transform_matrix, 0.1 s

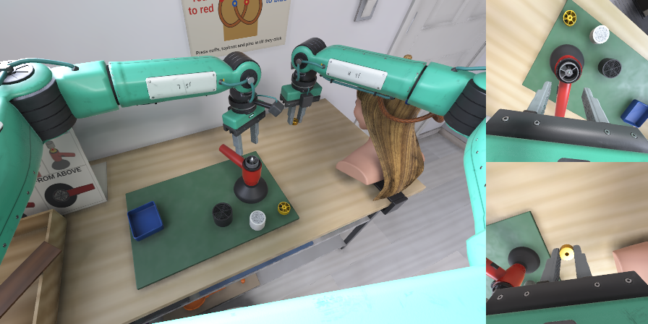R 690 -272 196, -1 0 -100, 15 -99 0, 23. L 578 -93 215, -9 -6 -99, -61 79 1, 53. Base. Head -9 49. Camera 134 -14 668, 64 -10 -76, -15 -99 0
right matrix: 0.989 0.149 -0.007 0.690 0.149 -0.989 0.002 -0.272 -0.007 -0.003 -1.000 0.196; gripper: 0.023
left matrix: -0.785 -0.612 -0.092 0.578 -0.609 0.790 -0.064 -0.093 0.112 0.006 -0.994 0.215; gripper: 0.053
base: 0.000 0.000 0.000
head: -0.151 0.859

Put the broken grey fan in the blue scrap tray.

right matrix: 0.988 0.152 -0.006 0.689 0.152 -0.988 0.000 -0.271 -0.006 -0.001 -1.000 0.196; gripper: 0.017
left matrix: -0.789 -0.614 -0.024 0.560 -0.614 0.789 -0.009 -0.105 0.024 0.007 -1.000 0.207
